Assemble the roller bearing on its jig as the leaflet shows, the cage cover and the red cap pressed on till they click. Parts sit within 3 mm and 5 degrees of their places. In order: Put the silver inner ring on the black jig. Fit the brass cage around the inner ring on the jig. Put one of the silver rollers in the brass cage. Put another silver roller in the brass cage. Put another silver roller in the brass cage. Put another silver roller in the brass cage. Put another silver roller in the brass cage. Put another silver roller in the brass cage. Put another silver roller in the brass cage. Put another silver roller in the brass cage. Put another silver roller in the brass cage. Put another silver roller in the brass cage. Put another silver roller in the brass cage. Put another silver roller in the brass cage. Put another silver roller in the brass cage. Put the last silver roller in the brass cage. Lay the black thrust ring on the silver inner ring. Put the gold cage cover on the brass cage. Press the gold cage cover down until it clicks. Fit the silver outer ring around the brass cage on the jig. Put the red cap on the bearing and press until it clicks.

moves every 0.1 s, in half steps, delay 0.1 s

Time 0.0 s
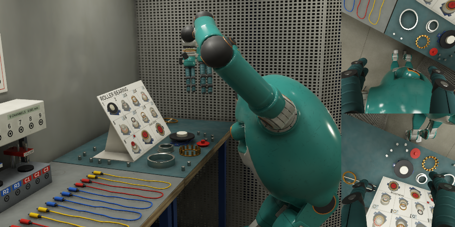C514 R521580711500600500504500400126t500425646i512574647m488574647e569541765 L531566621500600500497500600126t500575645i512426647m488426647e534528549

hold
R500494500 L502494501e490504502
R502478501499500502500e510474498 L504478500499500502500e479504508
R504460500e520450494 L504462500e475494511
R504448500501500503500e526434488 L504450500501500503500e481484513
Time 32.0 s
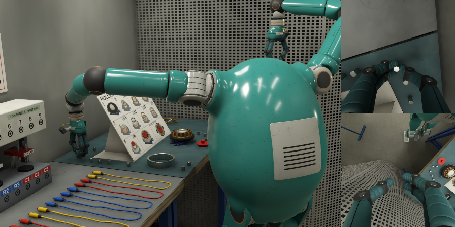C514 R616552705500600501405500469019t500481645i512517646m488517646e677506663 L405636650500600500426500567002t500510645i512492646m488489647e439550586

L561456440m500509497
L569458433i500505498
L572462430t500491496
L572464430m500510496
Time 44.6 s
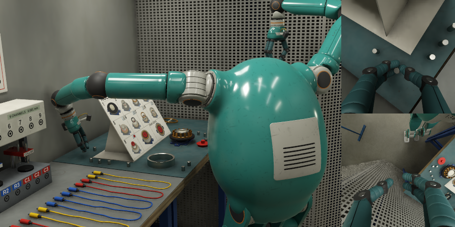C514 R617552705500600501405500469019t500481645i512517646m488517646e677505662 L406631659530594517512514402002t500510645i512495645m488486647e439556597

L480466416500518500500
L504480407500520500500
L535490410500520500500
L565492427500520500500
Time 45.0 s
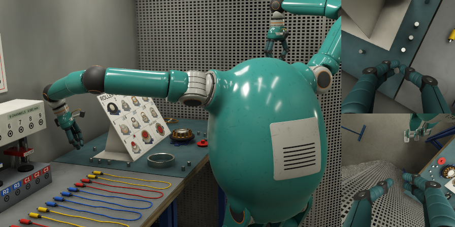C514 R616552705500600501405500469019t500481645i512517646m488517646e677505662 L407625640532594513497514401002t500510645i512495645m488486647e439549582

L587494446498520499500
L597494457498520499500
L599496462499518497500
L599496462501518498500
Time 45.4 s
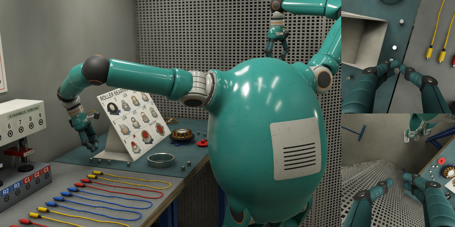C514 R617552705500600501405500469019t500481645i512517646m488517646e677505662 L428624629533594507483514402002t500510645i512495645m488486647e444539567

L599496462501520498500
L601496463499520497500
L602496466499520497500
L602496475500520500500e521484470
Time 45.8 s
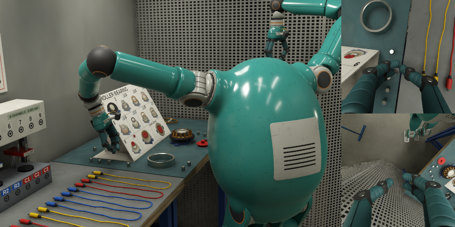C514 R617552705500600501405500469019t500481645i512517646m488517646e677505662 L450623621534594502469514406002t500510645i512495645m488486647e450532557

L602496490500520500500e510496483
L593496523501520498500
L583496554499520497500
L567498580498520499500t500496499m500509497
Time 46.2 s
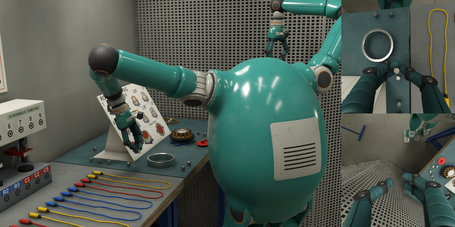C514 R617552705500600501405500469019t500481645i512517646m488517646e677505662 L472622626534594496453514413002t500511645i512495645m488487647e449533560

L554498593500518500500
L547498599501518498500
L544496600501520498500
L543496602501520498500
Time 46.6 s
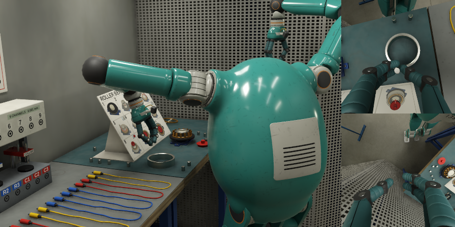C514 R616552705500600501405500469019t500481645i512517646m488517646e677505662 L481622645534594492442514420003t500511646i512495645m488487647e440545582

L541498601500518500500
L542498599500518500500e505532617
L545498598502520501500
L545498598502520501500
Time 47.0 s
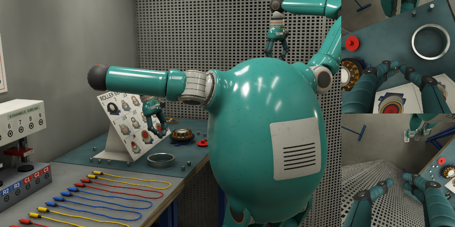C514 R616552705500600501405500469019t500481645i512517646m488517646e677505662 L491621667533594487431514429003t500511646i512495645m488487647e441553608

L542498599500520500500
L542498599500518500500
L543498597502518501500
L543498597502520501500
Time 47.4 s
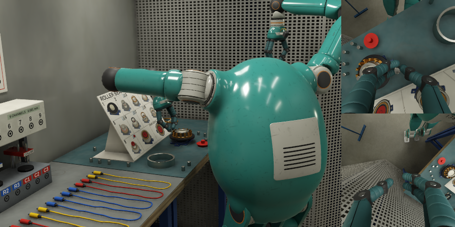C514 R616552705500600501405500469019t500481645i512517646m488517646e677505662 L500621689530594482421514440003t500511646i512495645m488487647e451558632

L542498595503518499500
L538502584503514499500
L532506570502510501500
L522512552502506501500
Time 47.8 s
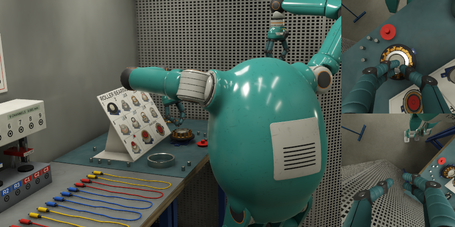C514 R617552705500600501405500469019t500481645i512517646m488517646e677505662 L508621707529593479415515450003t500511646i512495645m488487647e465561650

L513514533502504501500
L504510515
hold
hold
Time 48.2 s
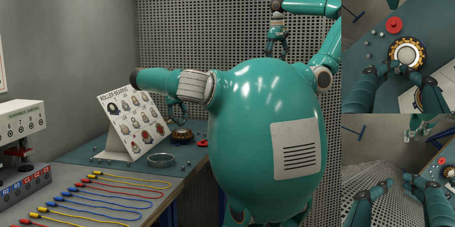C514 R617552705500600501405500469019t500481645i512517646m488517646e677505662 L510623712528594479414515451003t500511646i512495645m488487647e470562654

hold
L502506501499500502500
L501510503
L501514503499500502500
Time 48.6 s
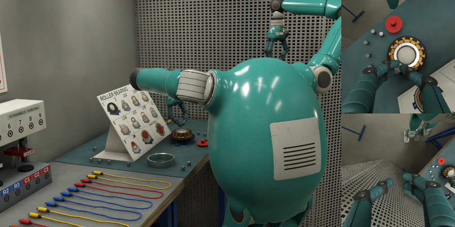C514 R617552705500600501405500469019t500481645i512517646m488517646e677505662 L510625712527594479414514451003t500511646i512495645m488487647e471562654

L500516500
hold
L500502500
hold
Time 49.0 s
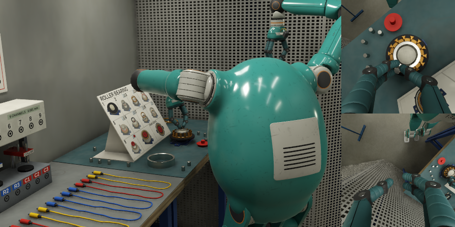C514 R617552705500600501405500469019t500481645i512517646m488517646e677505662 L510627712527594478414513451003t500511646i512495645m488487647e471563654

hold
Lt500498499m500504498
Lt500501500m500501500
Lt500502500i500498500m500499500
Lt500503500i500497500m500497500
Lt500504500i500495500m500496499
